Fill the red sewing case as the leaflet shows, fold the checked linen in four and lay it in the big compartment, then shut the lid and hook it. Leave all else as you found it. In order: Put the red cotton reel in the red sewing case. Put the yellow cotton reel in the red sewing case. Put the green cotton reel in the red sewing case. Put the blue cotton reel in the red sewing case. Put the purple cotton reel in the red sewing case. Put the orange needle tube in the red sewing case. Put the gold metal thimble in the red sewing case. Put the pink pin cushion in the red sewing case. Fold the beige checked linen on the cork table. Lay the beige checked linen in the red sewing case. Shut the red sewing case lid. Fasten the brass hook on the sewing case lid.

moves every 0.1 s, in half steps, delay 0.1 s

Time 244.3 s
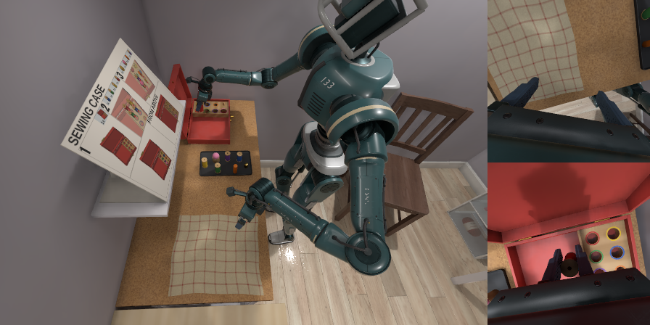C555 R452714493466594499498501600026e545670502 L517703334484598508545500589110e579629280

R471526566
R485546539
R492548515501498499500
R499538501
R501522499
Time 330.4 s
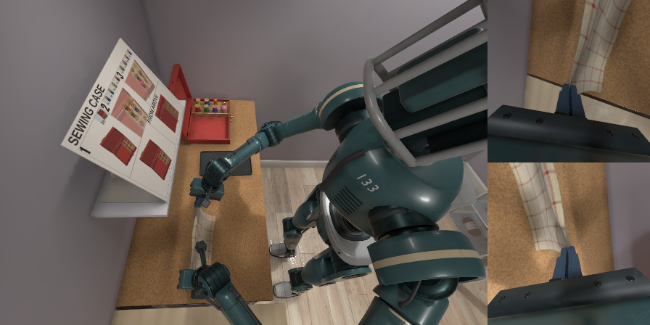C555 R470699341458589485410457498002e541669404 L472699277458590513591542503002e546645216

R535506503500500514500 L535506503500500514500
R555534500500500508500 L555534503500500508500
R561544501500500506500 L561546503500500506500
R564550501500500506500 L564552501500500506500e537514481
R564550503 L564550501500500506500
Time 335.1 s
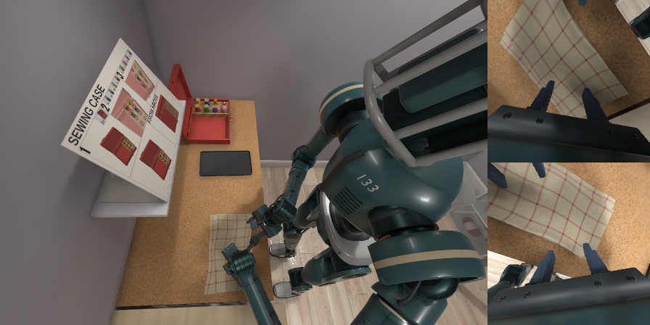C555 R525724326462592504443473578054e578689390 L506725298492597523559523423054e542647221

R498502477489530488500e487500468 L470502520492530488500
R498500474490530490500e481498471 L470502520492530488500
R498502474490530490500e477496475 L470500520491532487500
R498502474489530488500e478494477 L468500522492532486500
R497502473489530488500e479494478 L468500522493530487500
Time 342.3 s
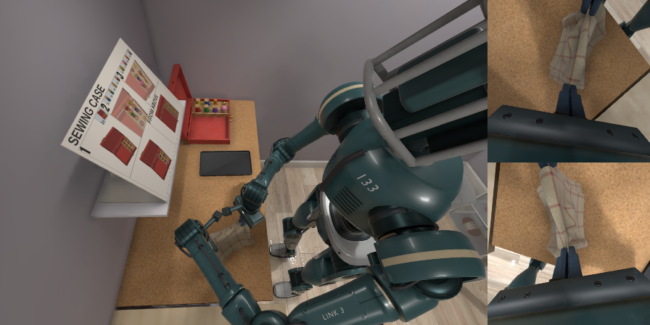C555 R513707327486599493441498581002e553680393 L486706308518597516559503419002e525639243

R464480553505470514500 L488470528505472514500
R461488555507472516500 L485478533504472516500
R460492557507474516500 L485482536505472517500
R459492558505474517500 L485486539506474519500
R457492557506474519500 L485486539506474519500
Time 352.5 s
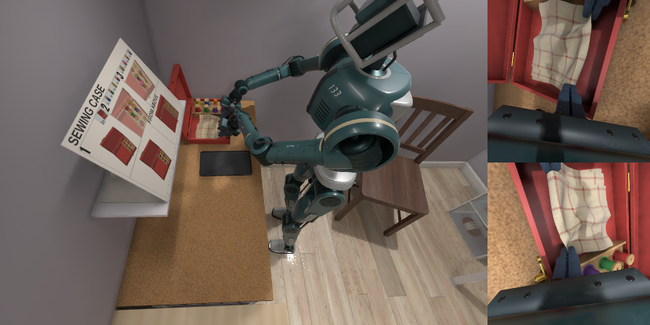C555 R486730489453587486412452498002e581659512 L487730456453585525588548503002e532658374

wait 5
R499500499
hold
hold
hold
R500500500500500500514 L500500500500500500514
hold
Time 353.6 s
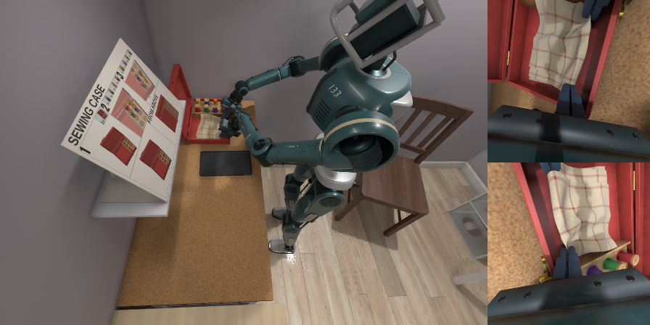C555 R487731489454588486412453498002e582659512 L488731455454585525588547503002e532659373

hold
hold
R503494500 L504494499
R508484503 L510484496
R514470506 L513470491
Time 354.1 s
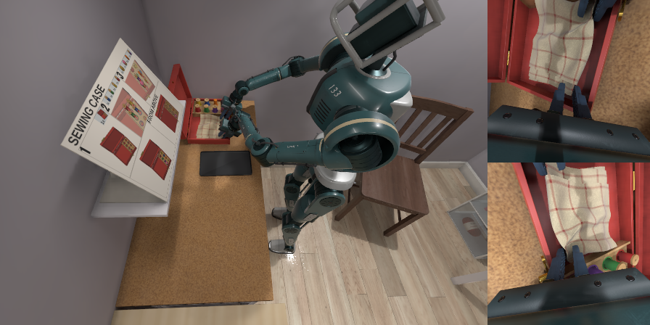C555 R487730489454588486412453498016e582659512 L488730455454585525588547503016e532659373

R517456506 L516456485
R517442503 L517442484e470484465
R516428502 L516430479
R513432502 L513434479
R508452500 L510454485
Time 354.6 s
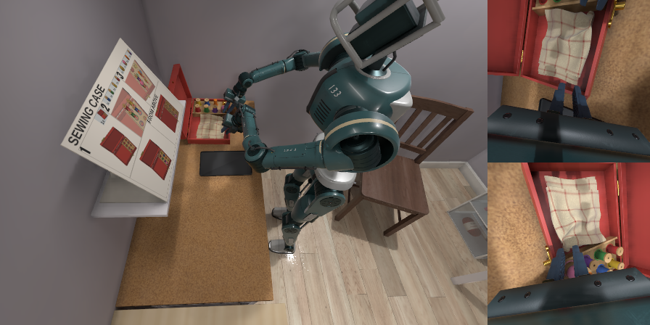C555 R491717490454587486412453498016e587653518 L493717451453585525588548503016e525656364

R506474500 L506476492
R503490500 L500490497
R500498500 L499496499
hold
hold
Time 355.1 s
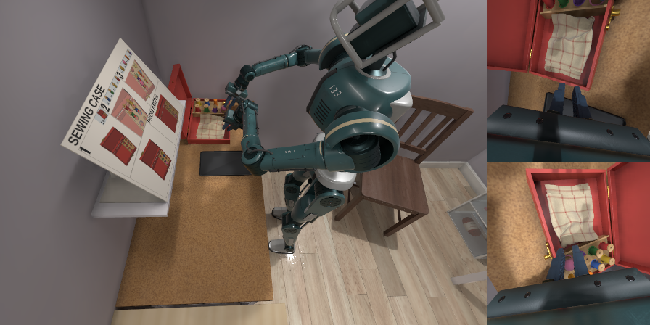C555 R493710490454588486412453498016e588650521 L494710449454585525588547503016e523655361

hold
R489490494494508500540 L503500489502492496500
R476478489489516502540 L506498478502484490500
R465468483484522504540 L510498466503476486500
R458462482481526504540 L510498461505472485500
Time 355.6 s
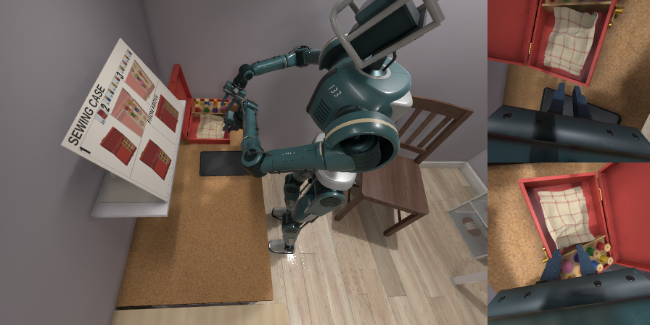C555 R489707488452586484412452508035e587650520 L495709446456587522590543510016e523655359

R457462480481528504539 L511498456505472482500
R454460480480530505500 L510498458505472482500
R455460479479530504500 L511498459505472482500
R457462480480528502500 L513498458505472482500
R455460482480528505500 L511496459505472482500
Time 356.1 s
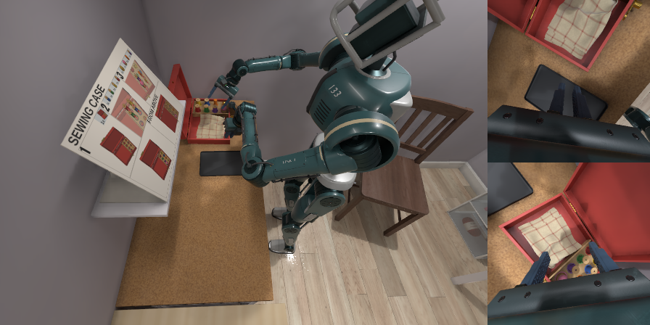C555 R477696483445581482420454540078e580653516 L498709434466593516589527536016e524658351

R455460482480530505500 L511498459503472480500e501504472
R455460482480530505500 L511498459503470480500
R457460480480528505500 L511496459503470483500
R457460480481528504500 L511496459503472483500
R455460482481528504500 L511498459505472482500
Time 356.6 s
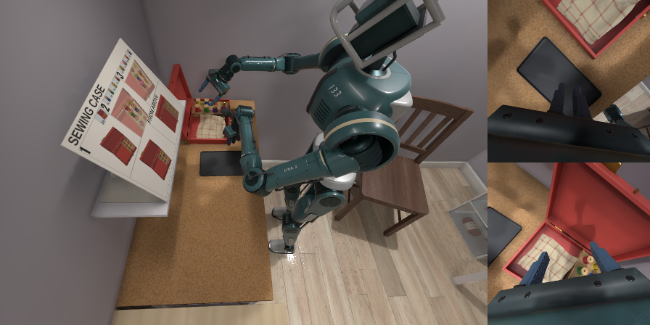C555 R465685477437576483437462567079e572656510 L501708423479597512579510560016e525661343

R455460482480530505500 L510498466505476485500
R457460483480530505500 L508498473503482489500
R457462483480528505500 L505498485500490494500
R457460483480528505500
R458460482481528504500
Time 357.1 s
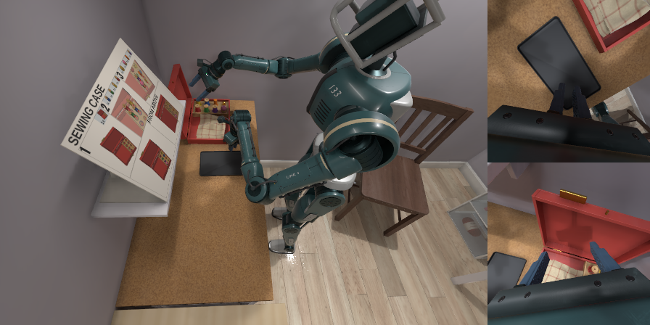C555 R453674472430570487460475588079e562656502 L503707416487598512568500573016e527663337

R457460483481530504500
R455460482480530505500
R455462482480528505500
R451466483481528504500
R450476484481526504500
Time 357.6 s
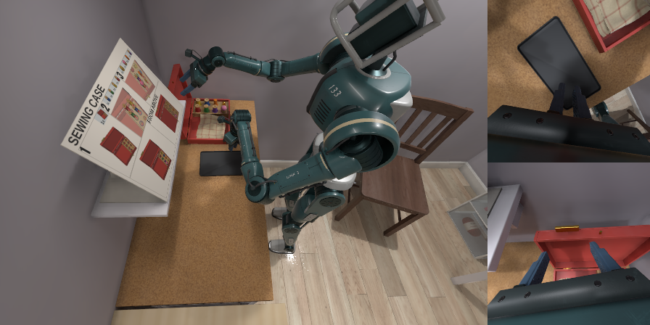C555 R441664467425566494486492599079e551655491 L503707416487598512569501573016e527663337

R456494489487518504500
R468508495
R480508499499502501500
hold
R500502500
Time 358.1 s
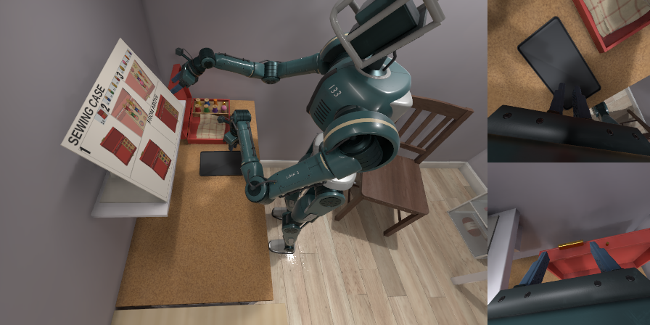C555 R432663466423564498497500600079e544651483 L503707416487598512569501573016e527663337

hold
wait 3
R492508500
R482516501
R473524501501500499500
R467528500
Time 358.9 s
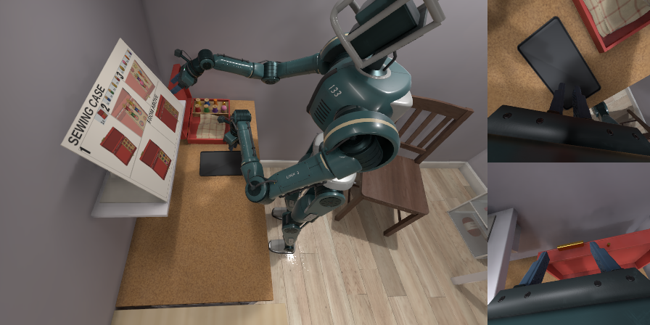C555 R430665466423564497497500600079e543651481 L503707416487598512569501573016e527663337

R469524502
R477518502
R490510501
hold
hold
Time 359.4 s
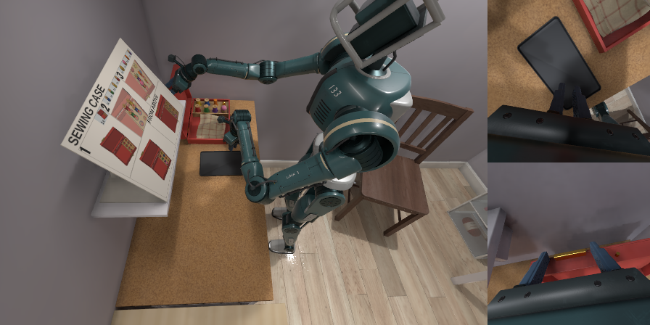C555 R424671466424565498497500600079e539647476 L503707416487598512569501573016e527663337

R500498500500500500493
hold
hold
R500500500500500500493
hold
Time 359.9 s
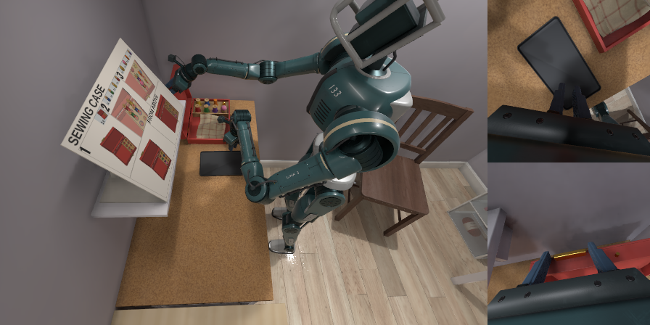C555 R424670466424565498497500600067e539647476 L503707416487598512569501573016e527663337

R500500500500500500493
hold
R500500497500500500493
hold
hold
R501500499500500500504
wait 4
R516496499499500501500
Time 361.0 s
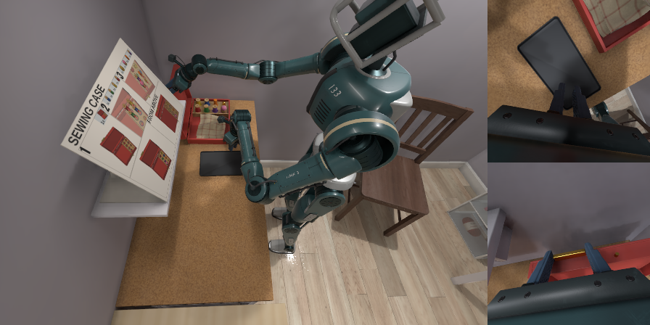C555 R424670466424565498497500600060e539647477 L503707416487598512569501573016e527663337

R534492498
R562488499499500501500e545540548
R588488500
R599496500500498503500
R602506500
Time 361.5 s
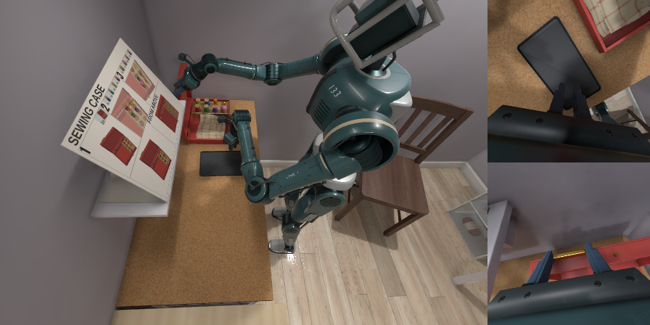C555 R436668466423563498497500600060e548655486 L503707416487598512569500573016e527663337

R605518500500500500500
R602528500500500500500
R599538500500500500500
R596548500500500500500
R591558500
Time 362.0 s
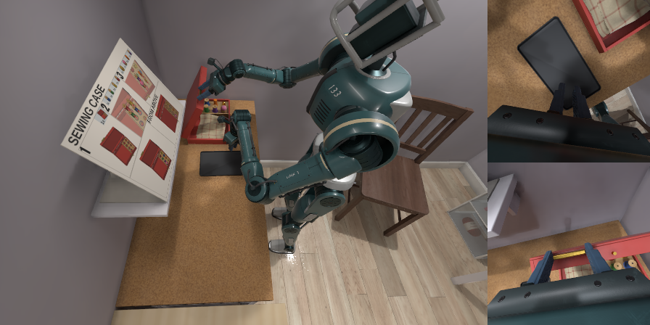C555 R464673467420561498497500600060e571667498 L503707416487598512569501573016e527663337

R584564498500500500500
R576572500
R572578498500500500500
R564586498500500503500
R557588496
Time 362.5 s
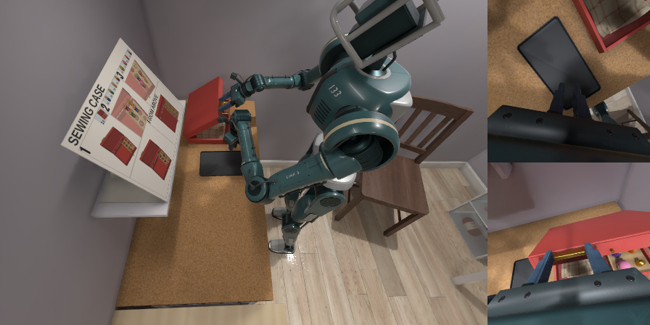C555 R486690468420560498497500600060e596673503 L503707416487598512569501573016e527663337

R547588497
R535580497499500501500
R526568495
R519554496
R513542496500500500500
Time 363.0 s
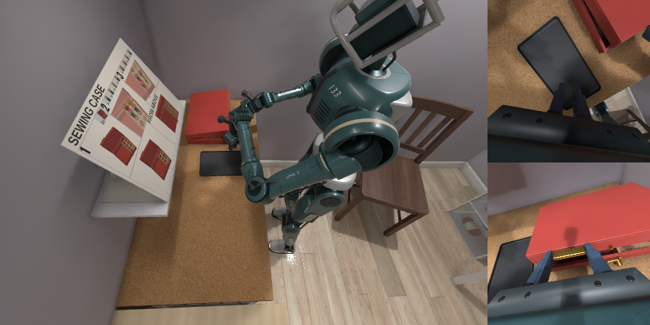C555 R497712468418558498497500600060e611676499 L503707416487598512569501573016e527663337

R510532496
R507522496
R507518496499500499500
R504514496
R504512496
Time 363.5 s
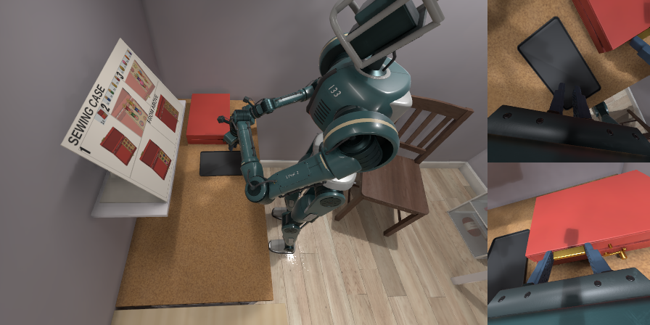C555 R499719468418557498497500600060e614678496 L503707416487598512569501573016e527663337

R504510496
R504510496
hold
hold
R500504497499500499512
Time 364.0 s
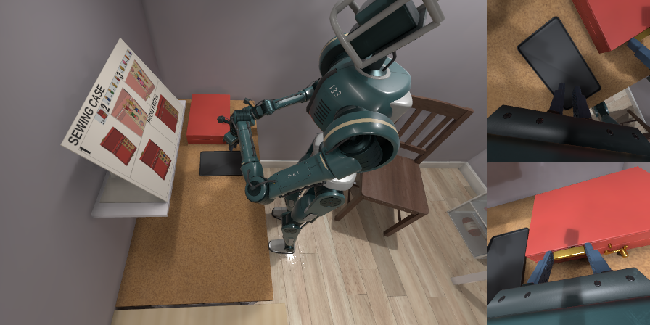C555 R499721468418557498497500600060e615678495 L503707416487598512569501573016e527663337

R501502499500500500500
R516498499e512492507
R531494507500500497500
R537502528499500487500
R534508551499500476500
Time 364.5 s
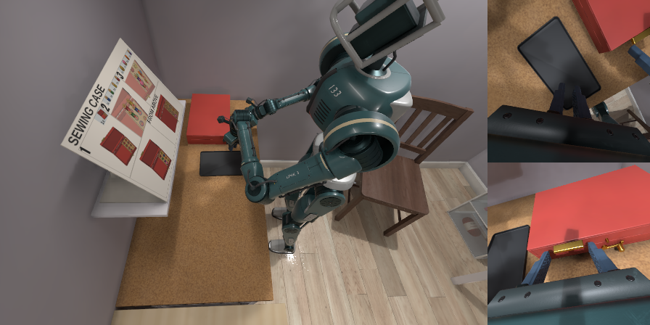C555 R504721469419558497497500600072e617677497 L503707416487598512569501573016e527663337

R522516567501500469500
R509520574503500465462
R499522578501500463500
R495520576500500465500
R494514563501500472500
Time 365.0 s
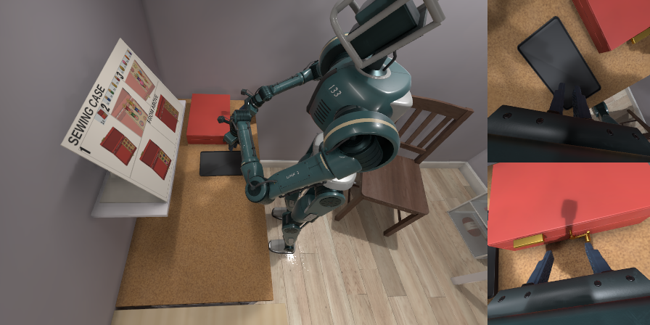C555 R507725488440580498497500600056e610664513 L503707416487598512569501573016e527663337

R493508542499500482500
R494504522499500490500
R497502508
hold
hold
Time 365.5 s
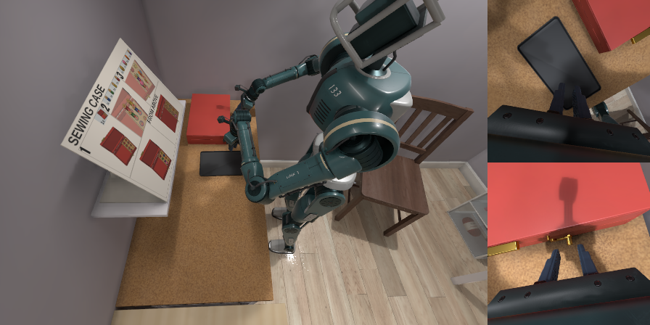C555 R506727496450586498497501600034e603659517 L503707416487598512569501573016e527663337

R497506500501500499496
R491514503
R484524504500498500500
R483528502
R486524502
R489518502
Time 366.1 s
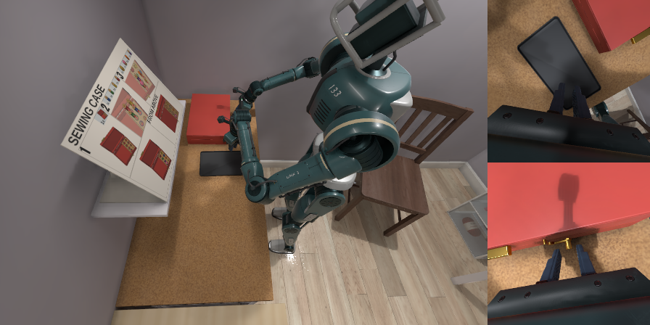C555 R503731497450587498496500600030e600662514 L503707416487598512569501573016e527663337

R496510501501500499497
R499504501503500500497
hold
R500500500500500500496
hold
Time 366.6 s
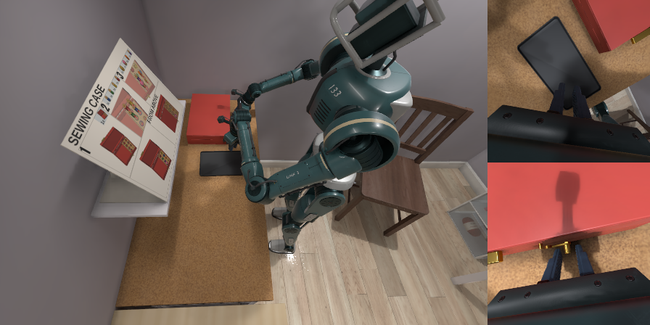C555 R502734497450587499496499600027e599664513 L503707416487598512569501573016e527663337

R500498500500500500496
hold
R500500500500500500496
hold
R500500500500500500496
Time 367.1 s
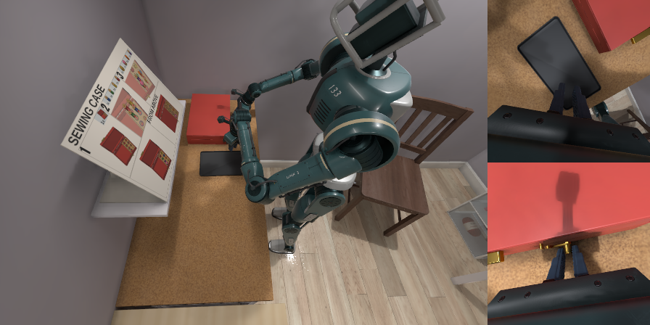C555 R502734497450587499496499600015e599663513 L503707416487598512569501573016e527663337

R500500500
R500500503500500500497
hold
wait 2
R500492503
R500482503
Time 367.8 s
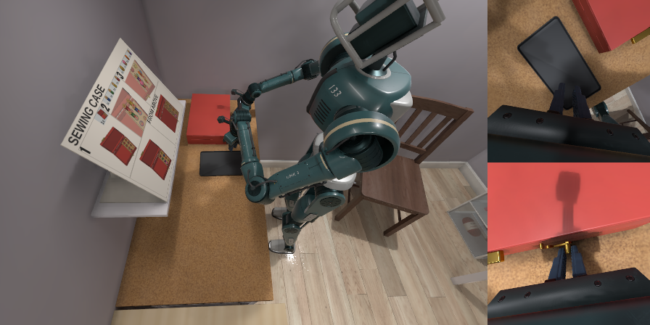C555 R502734497450587498496500600012e599663513 L503707416487598512569501573016e527663337

R500474500
R500472497
R499474493
R500474489
R501476483
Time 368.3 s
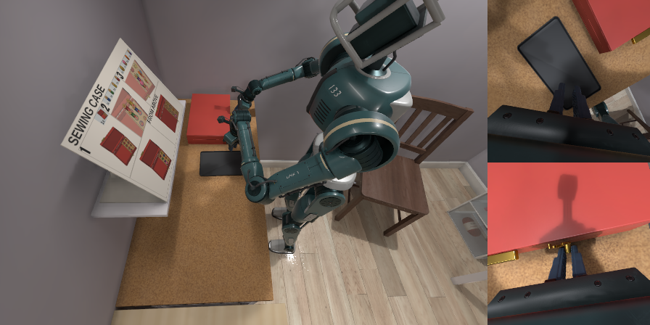C555 R502728496451587499496499600012e599662515 L503707416487598512569501573016e527663337

R499480479
R499486479
R499490479
R500496486
hold
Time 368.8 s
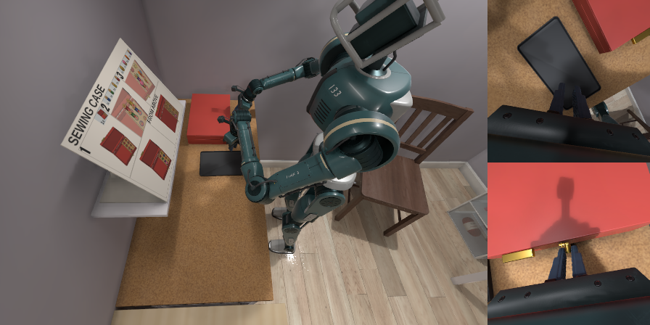C555 R502724491450587499497499600012e599662514 L503707416487598512569501573016e527663337

R499502496
hold
R500500500500500500500
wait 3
R500500500500500500514
hold
hold
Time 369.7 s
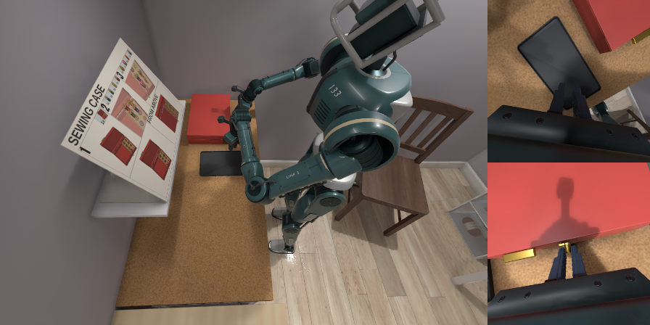C555 R502724491450587499497499600015e599662514 L503707416487598512569501573016e527663337

hold
hold
R506490497499500501500
R514476495499500501534
R531454498
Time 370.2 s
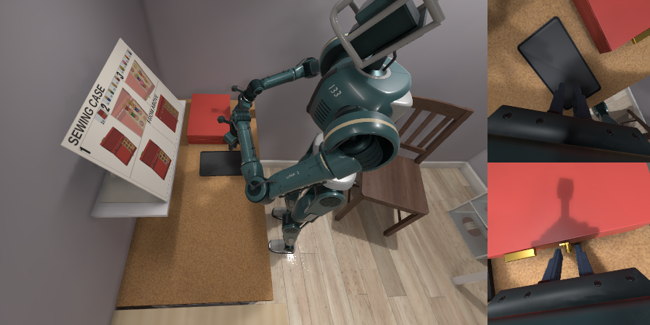C555 R503723491450587499497499600026e600662515 L503707416487598512569501573016e527663337

R548434502
R558424503
R558424503
R547440503499500499500
R531460501
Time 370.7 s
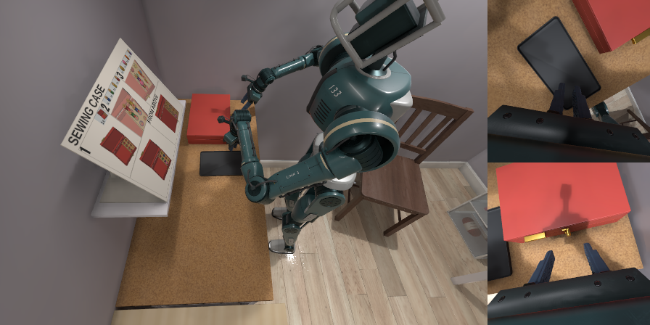C555 R515706491450586499496499600060e609648524 L503707416487598512569501573016e527663337

R516478499
hold
hold
hold
hold
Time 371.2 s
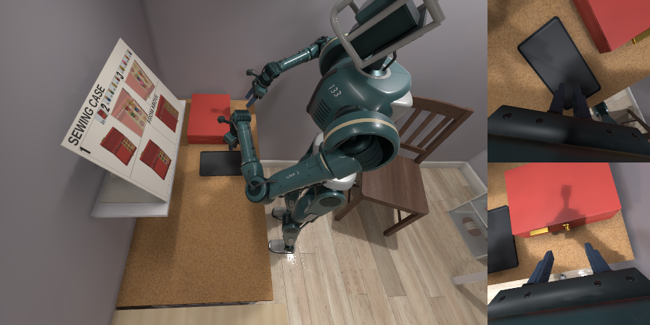C555 R519700491450587498496500600060e612641527 L503707416487598512569501573016e527663337

hold
R501500501
hold
R501500501
hold
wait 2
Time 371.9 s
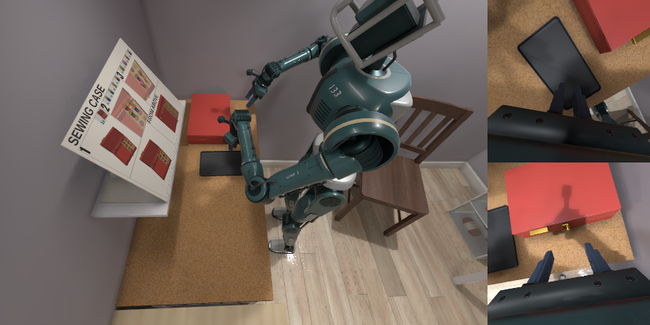C555 R520700491450587498496500600060e612640527 L503707416487598512569501573016e527663337

hold
hold
hold
hold
hold
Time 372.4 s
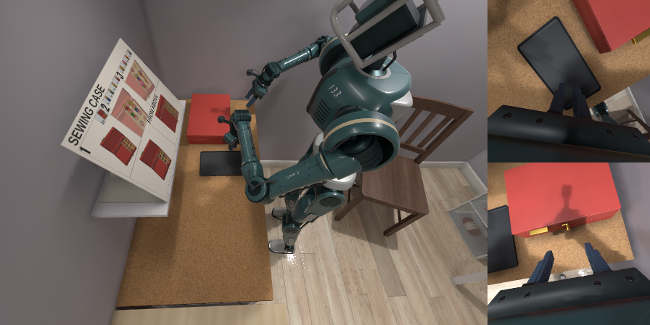C555 R520700491450587498496500600060e612640527 L503707416487598512569501573016e527663337

done
